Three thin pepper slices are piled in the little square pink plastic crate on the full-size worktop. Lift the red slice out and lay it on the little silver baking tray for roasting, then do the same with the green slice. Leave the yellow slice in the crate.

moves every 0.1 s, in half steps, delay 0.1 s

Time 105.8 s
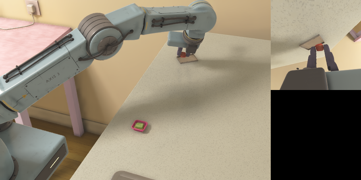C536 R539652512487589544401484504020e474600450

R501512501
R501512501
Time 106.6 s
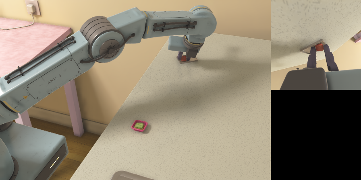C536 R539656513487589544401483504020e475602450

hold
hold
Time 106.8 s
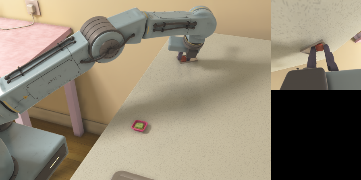C536 R539657512487589544401483504020e475602450

hold
R500500500500500500504
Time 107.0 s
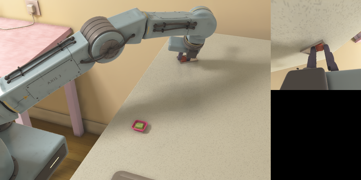C536 R539657512487589544401484504020e475602450

hold
hold
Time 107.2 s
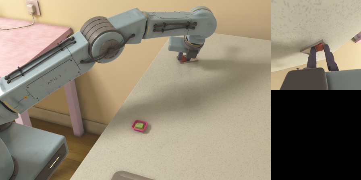C536 R539657512487589544401483504023e475602450

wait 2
R500498500
R501490501
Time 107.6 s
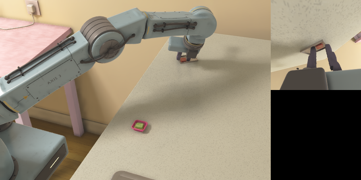C536 R539657512487589544401483504024e475602450

R501476501
R493464496500500500508
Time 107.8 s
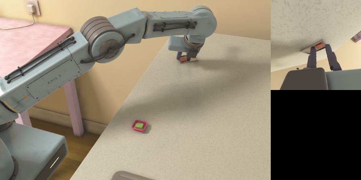C536 R539656512487589544401484504024e475602450

R481452485
R467442465499494501500
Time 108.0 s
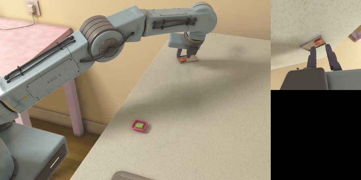C536 R539652512487589544401484504027e474600450

R453440442494484503500
R447450424490472501500e473424451
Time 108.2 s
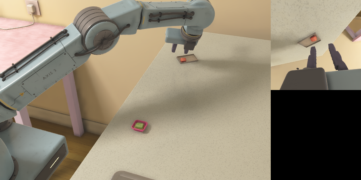C536 R535646509486589543401483502032e472592447

R446462411486462502500
R450476404483456502500
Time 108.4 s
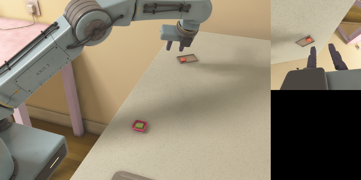C536 R530640501482590539402483494032e468583442

R451488403482452501500
R453494401483450500500
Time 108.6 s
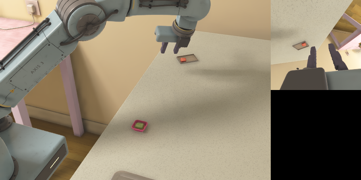C536 R524637491476592530404482479032e466577437

R457498403482450498500
R458500404480448497500
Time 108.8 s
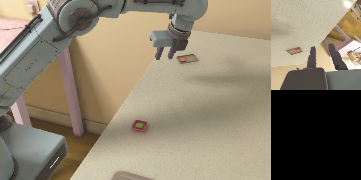C536 R519636480472594520409481463032e463572433

R459502401480446494500
R460506403482448492500
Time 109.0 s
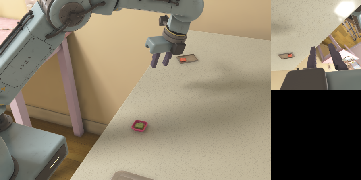C536 R515636470471595508417479448032e459568430

R461508404482450492500
R460514403485450493500
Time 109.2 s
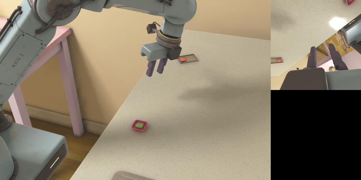C536 R510637459474596497428478434032e454563427

R459520399486452491500
R463528409488458490500
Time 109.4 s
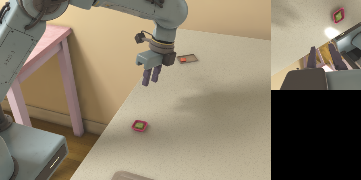C536 R506638449478597487441476423032e449558424

R469542427489464491500
R480546450493476496500
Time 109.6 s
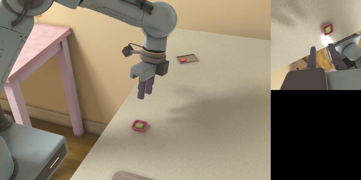C536 R502641439485597480453475415032e444554421

R491540473497488497500
R497528491
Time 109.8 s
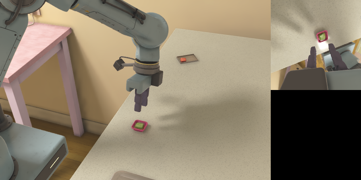C536 R499646433489596476461473412032e442553419

R499516499
R500506500
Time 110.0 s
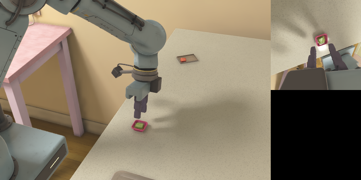C536 R499650432490596475463474411032e443553419

R500502500
hold
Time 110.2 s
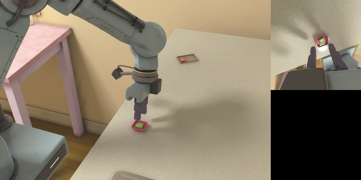C536 R499650432490596475463473411032e443553419

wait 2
R499504499
R500510497
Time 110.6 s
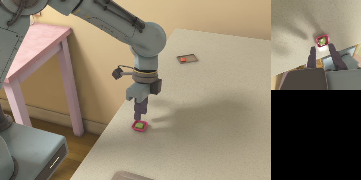C536 R499651432490596475463473411032e443553419

R500512497
R499512496
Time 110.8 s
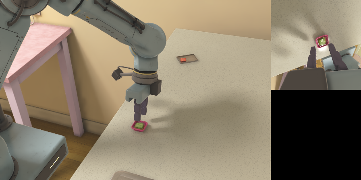C536 R499651432490596475463473411032e444554419

R499512496
R500512497
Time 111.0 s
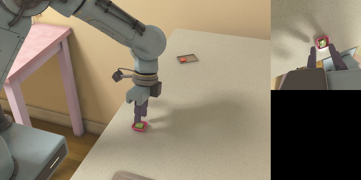C536 R499653431490596475463473411032e444554419

R500510497
R497510497
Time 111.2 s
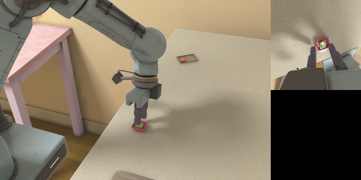C536 R499654431490596475462473411032e445554419

R497512497
R500510497
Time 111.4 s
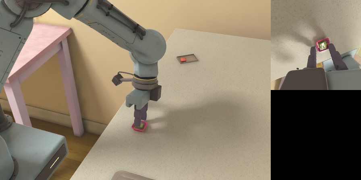C536 R499655431490596475462473411032e445555419

R500506497
R499504499
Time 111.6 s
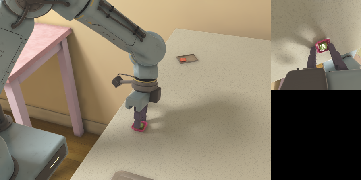C536 R499656430490596475463473411032e446555419

R500504500
R500504500
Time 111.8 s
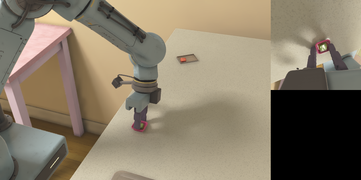C536 R498657430490596475463473411032e446555419

hold
R500500500
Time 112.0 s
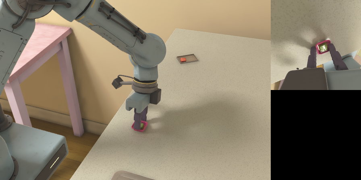C536 R499657430490596475462473411032e446555419

hold
hold
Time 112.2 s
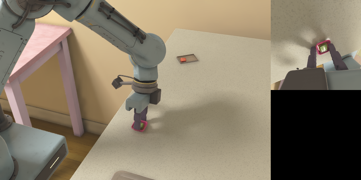C536 R499657430490596475462473411032e446555419

hold
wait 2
R500500500500500500489
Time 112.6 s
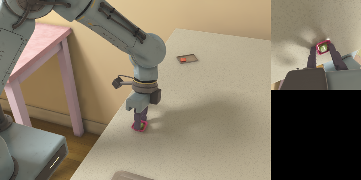C536 R499657430490596475463473411032e446555419

hold
hold
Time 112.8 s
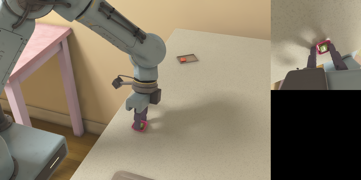C536 R499657430490596475462473411030e446555419

hold
hold
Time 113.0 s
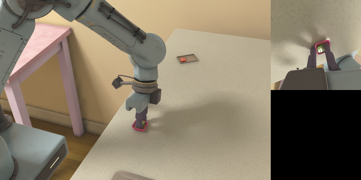C536 R499657430490596475463473411021e446555419

R500498500507500496500
R500494500521498491500
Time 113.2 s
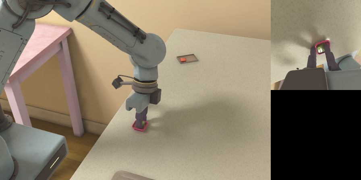C536 R499657430490596475463473411021e446555419

R500492500531498487500
R500492500534500487500
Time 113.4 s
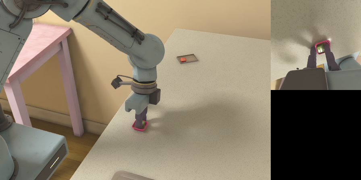C536 R499657430493598482462481409021e444554416

R501494501526500489500
hold
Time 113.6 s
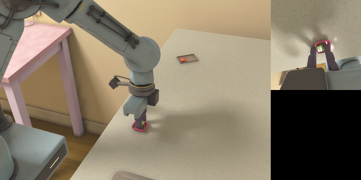C536 R499656430498600495462494408021e441552412

hold
R500500500
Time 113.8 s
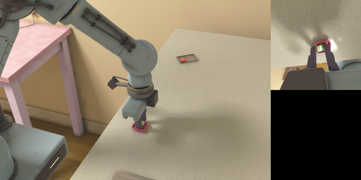C536 R499656430500600500462500408021e440551410

hold
hold
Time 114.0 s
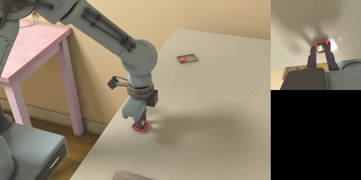C536 R499656430500600500462500408021e440551410

hold
hold
R500502500
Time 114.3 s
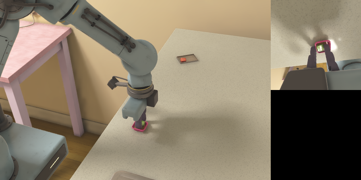C536 R499656430500600500462500408021e440551410

hold
R500502500
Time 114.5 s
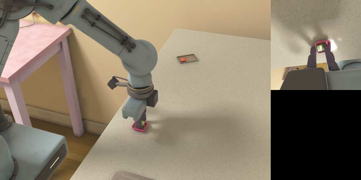C536 R499656430500600500462500408021e440551410

R500502500
hold
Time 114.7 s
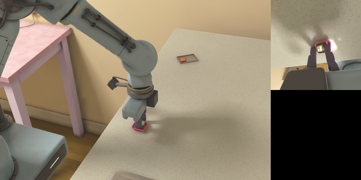C536 R499656430500600500462500408021e440551410

R500502500
R500502500
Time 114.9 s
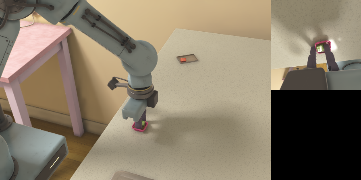C536 R499656430500600500462500408021e441551410

R500500500
hold
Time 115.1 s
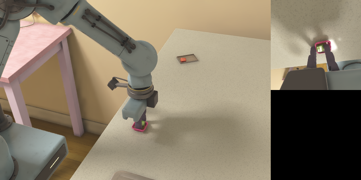C536 R499656430500600500462500408021e441551410

hold
hold
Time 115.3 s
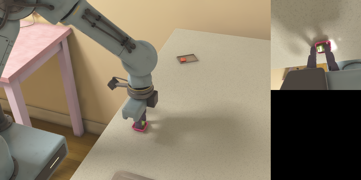C536 R499656430500600500462500408021e441551410

hold
hold
R500500500500500500496
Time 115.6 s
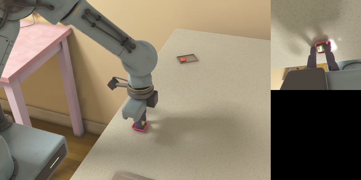C536 R499656430500600500462500408021e441551410

hold
hold
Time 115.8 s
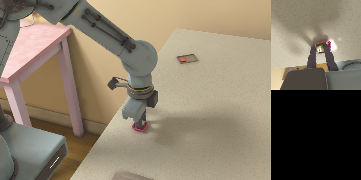C536 R499656430500600500462500408018e441551410

hold
hold
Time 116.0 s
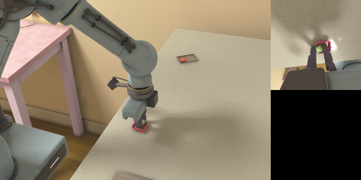C536 R499656430500600500462500408017e441551410

hold
R500494500
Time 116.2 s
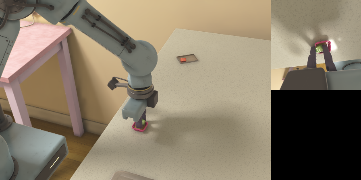C536 R499656430500600500462500408017e441551410

R500490500
R500482500
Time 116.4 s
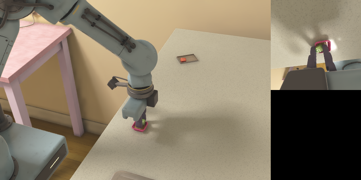C536 R499655430500600500462500408017e440551410

R500472500501502501500
R501458504501506501500
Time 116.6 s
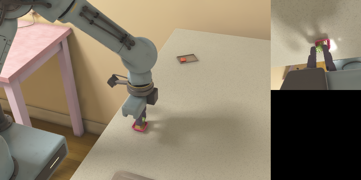C536 R499653430500600500462500408017e439550410

R507446510501512504500
R516442532503524506500
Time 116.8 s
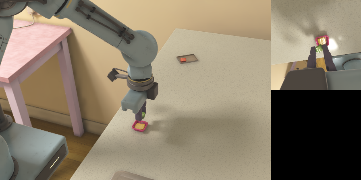C536 R499648431500600500459500409017e437549409

R528446553504536507500
R536460573507542510500
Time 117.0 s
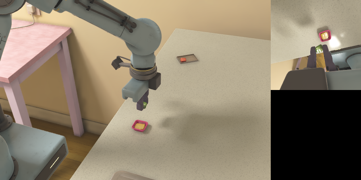C536 R501642435497600502449500414017e436549411

R542476579508546512500
R543488580510550510500
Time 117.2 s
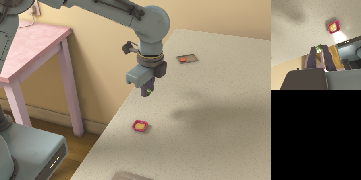C536 R505638443494600505436500423017e439550413

R540494580510552507500
R541498577511552506500
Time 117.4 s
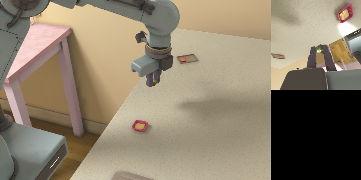C536 R510636452491599510422499437017e444553417

R539500576514552506500
R539502576514552506500
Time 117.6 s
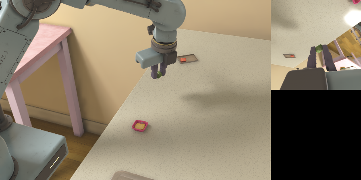C536 R514636460492598515411500454017e448556421

R539502576514552503500
R539504576513554502500
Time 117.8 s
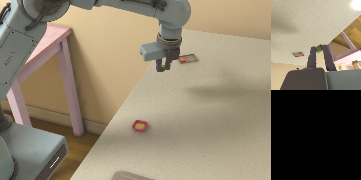C536 R518636469493597522404499472017e451559424

R539506573514554500500
R542508576516552499500
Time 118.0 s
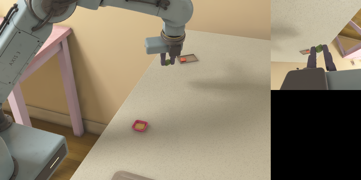C536 R522637477497596527400499492017e453562428

R542508576514552498500
R542510579513550496500
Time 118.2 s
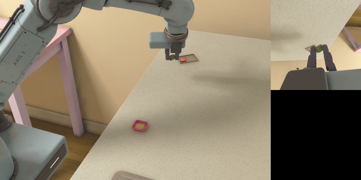C536 R527638485503595532401499512017e455565433

R543514580513548496500
R546520580511546495500
